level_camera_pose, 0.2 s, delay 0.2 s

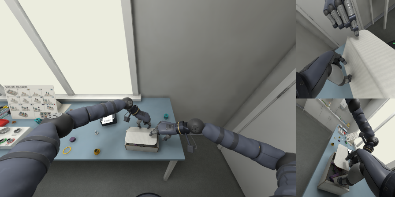R 53 537 288, -35 93 11, -92 -36 15, 43, tips 15 7 125, 15 87 125, 6 43 75, -10 40 66, -22 39 60. L -27 596 392, -3 100 -7, -100 -3 5, 24, tips 15 -19 124, 15 -74 125, 6 -44 74, -10 -40 66, -21 -39 60. Base. Camera 721, 0 65 76, 100 0 0
R513634322465593511408464515043t500500500i500500500m500500500r500500500l500500500 L493649348497600493400497505024t500500500i500500500m500500500r500500500l500500500 B500500500

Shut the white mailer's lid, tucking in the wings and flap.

R506630318491599512401490511043t500501500m500501501 L493649348497600493400498505027t500502502i500497501m500500501
